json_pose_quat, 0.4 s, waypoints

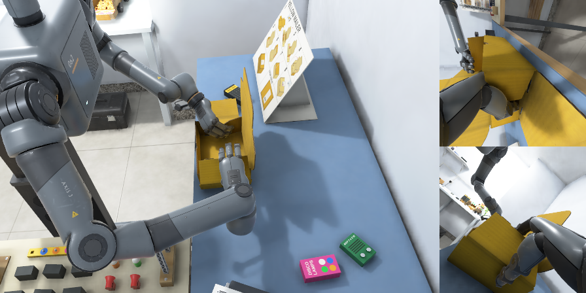R 454 -78 92, 2 73 -69, -6 69 73, 94, tips 17 -10 123, 28 99 126, 6 102 124, -18 102 121. L 457 143 22, 75 1 -67, -2 100 -1, 0, tips 17 -40 122, 24 -54 124, 6 -52 125, -13 -50 120. Base. Camera 458 -790 932, -2 69 -72, 100 -5 -8
{"right": {"position": [0.454, -0.078, 0.092], "rotation": [0.021, -0.026, 0.918, 0.396], "gripper": 0.094, "thumb": [0.017, -0.010, 0.123], "index": [0.028, 0.099, 0.126], "middle": [0.006, 0.102, 0.124], "ring": [-0.018, 0.102, 0.121]}, "left": {"position": [0.457, 0.143, 0.022], "rotation": [0.409, -0.012, 0.913, 0.000], "gripper": 0.000, "thumb": [0.017, -0.040, 0.122], "index": [0.024, -0.054, 0.124], "middle": [0.006, -0.052, 0.125], "ring": [-0.013, -0.050, 0.120]}, "base": [0.000, 0.000, 0.000]}

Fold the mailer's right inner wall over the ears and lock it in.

{"right": {"position": [0.455, -0.054, 0.096], "rotation": [0.065, 0.005, 0.915, 0.398], "gripper": 0.074, "thumb": [0.017, 0.001, 0.125], "index": [0.028, 0.099, 0.125], "middle": [0.006, 0.099, 0.124], "ring": [-0.017, 0.096, 0.121]}, "left": {"position": [0.456, 0.144, 0.011], "rotation": [0.411, -0.011, 0.912, 0.001], "thumb": [0.022, -0.070, 0.107], "index": [0.022, -0.036, 0.115], "middle": [0.006, -0.041, 0.119], "ring": [-0.013, -0.048, 0.119]}}
